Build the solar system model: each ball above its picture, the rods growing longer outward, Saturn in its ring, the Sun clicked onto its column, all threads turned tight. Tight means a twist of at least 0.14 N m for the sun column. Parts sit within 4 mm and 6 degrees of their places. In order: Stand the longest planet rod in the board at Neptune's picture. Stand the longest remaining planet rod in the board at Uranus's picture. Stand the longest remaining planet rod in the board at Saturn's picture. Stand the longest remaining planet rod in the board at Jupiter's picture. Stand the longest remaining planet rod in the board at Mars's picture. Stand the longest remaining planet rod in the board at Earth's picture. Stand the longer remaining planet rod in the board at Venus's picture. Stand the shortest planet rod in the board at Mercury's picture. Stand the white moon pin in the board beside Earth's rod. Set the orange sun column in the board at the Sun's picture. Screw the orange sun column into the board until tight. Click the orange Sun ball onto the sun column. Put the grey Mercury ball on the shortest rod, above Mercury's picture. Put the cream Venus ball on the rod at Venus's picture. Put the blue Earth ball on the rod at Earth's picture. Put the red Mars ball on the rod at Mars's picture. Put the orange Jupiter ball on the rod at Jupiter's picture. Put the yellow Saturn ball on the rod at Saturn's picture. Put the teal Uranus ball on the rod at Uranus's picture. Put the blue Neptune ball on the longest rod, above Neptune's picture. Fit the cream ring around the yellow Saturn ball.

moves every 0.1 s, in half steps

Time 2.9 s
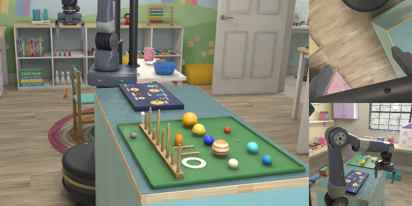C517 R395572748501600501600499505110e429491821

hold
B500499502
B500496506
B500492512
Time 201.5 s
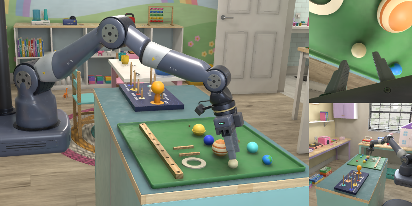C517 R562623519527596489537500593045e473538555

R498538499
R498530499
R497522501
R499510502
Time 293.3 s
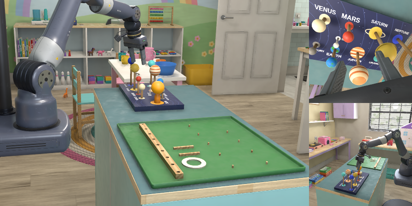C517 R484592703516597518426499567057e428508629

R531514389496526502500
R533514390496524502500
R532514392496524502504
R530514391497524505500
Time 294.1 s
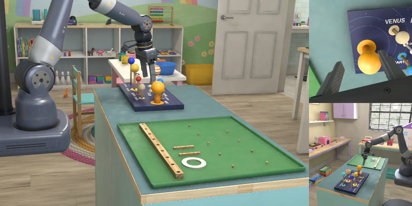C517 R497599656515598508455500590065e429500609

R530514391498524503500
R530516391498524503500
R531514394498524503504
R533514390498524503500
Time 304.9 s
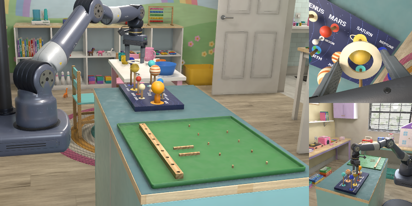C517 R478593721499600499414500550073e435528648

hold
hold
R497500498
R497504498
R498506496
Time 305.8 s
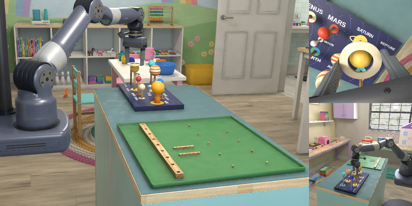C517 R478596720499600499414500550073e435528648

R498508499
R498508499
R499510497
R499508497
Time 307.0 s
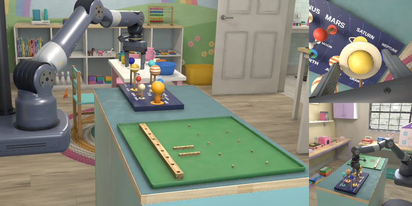C517 R478601721499600499414500550083e436529649

hold
hold
R499496497
R499488497
R499476497
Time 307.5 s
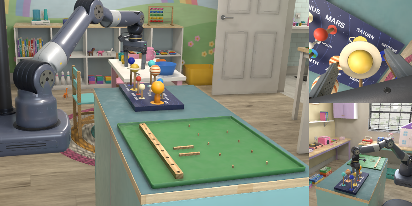C517 R478600721499600499414500550087e436529649

R499464497
R496456495
R489452483
R482448469500500500506
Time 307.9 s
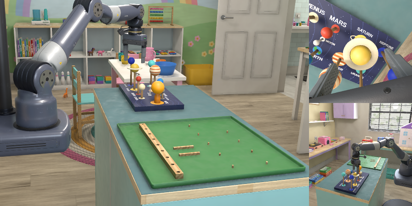C517 R477591719499600499414500550087e434526647

R472444451
R465444437500500500510
R460444429
R458448425500500500506
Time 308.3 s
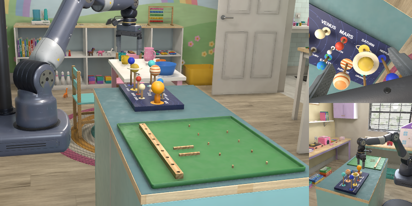C517 R470580707500600500414500550099e427512635

R458452425
R459452428500500500503
R463456433
R468464443
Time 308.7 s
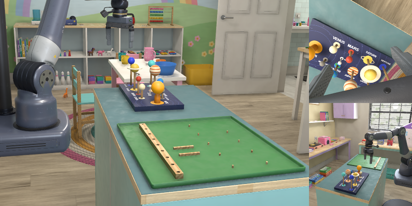C517 R461570692500600500414500550108e419500620

R477474459
R484482473
R493492486
hold
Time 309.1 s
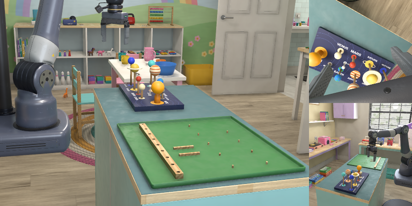C517 R457566686500600500414500550108e415497614

hold
hold
hold
hold
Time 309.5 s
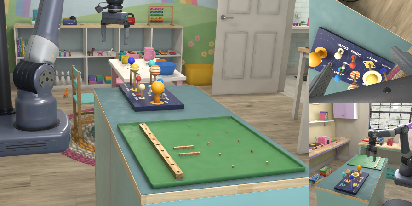C517 R457566686500600500414500550108e415497614

hold
hold
hold
hold
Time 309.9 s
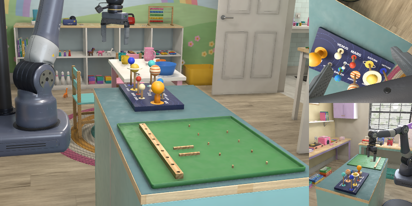C517 R457566686500600500414500550108e415497614

done
